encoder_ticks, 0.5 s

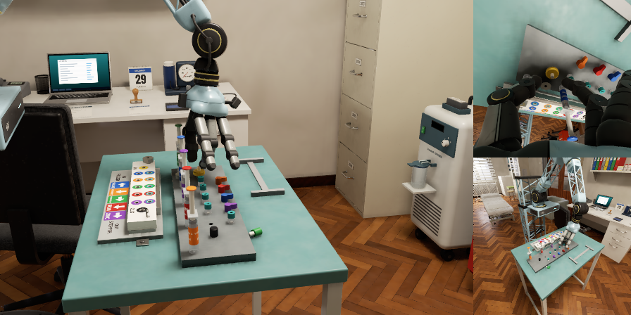R joints -5 35 -19 114 6 41 59, 604 -136 71, -16 -9 -98, 25 -97 5, 38, tips 0 -32 176, 30 125 157, 0 29 178, -30 124 158. Torso joints 521. Camera 395 -1228 466, 25 91 -34, 96 -27 -1
1993,2442,1829,3340,2111,2519,2724,38,0,-32,176,30,125,157,0,29,178,-30,124,158,521

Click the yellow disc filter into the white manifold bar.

1994,2447,1830,3342,2113,2511,2723,38,0,-32,175,30,125,157,0,29,178,-30,125,157,521
